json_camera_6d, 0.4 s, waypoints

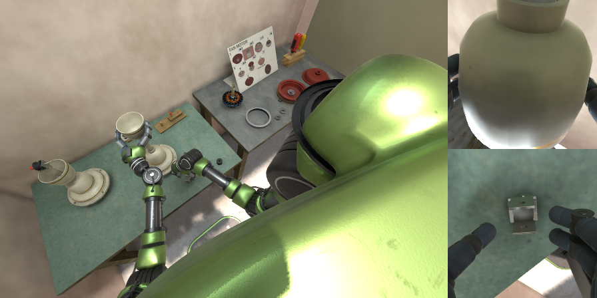R -207 148 924, 0 49 87, 100 7 -4, 48, tips 0 -33 146, 12 32 147, -12 32 147. L -379 -91 710, -15 -96 22, -99 14 -8, 99, tips 0 58 146, 12 -58 147, -12 -58 147. Base. Camera 951, 0 -49 -87
{"right": {"position": [-0.207, 0.148, 0.924], "rotation": [0.085, -0.870, 0.486, 0.996, 0.074, -0.042], "gripper": 0.048, "thumb": [0.000, -0.033, 0.146], "index": [0.012, 0.032, 0.147], "middle": [-0.012, 0.032, 0.147]}, "left": {"position": [-0.379, -0.091, 0.710], "rotation": [-0.044, 0.234, 0.971, -0.988, 0.135, -0.077], "gripper": 0.099, "thumb": [0.000, 0.058, 0.146], "index": [0.012, -0.058, 0.147], "middle": [-0.012, -0.058, 0.147]}, "base": [0.000, 0.000, 0.000]}

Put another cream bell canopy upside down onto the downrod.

{"right": {"position": [-0.207, 0.148, 0.924], "rotation": [0.085, -0.870, 0.486, 0.996, 0.074, -0.042], "gripper": 0.048, "thumb": [0.000, -0.034, 0.146], "index": [0.012, 0.032, 0.147], "middle": [-0.012, 0.032, 0.147]}, "left": {"position": [-0.379, -0.057, 0.772], "rotation": [-0.042, 0.233, 0.971, -0.988, 0.136, -0.076], "gripper": 0.084, "thumb": [0.000, 0.050, 0.147], "index": [0.012, -0.051, 0.148], "middle": [-0.012, -0.049, 0.148]}, "base": [0.000, 0.000, 0.000]}
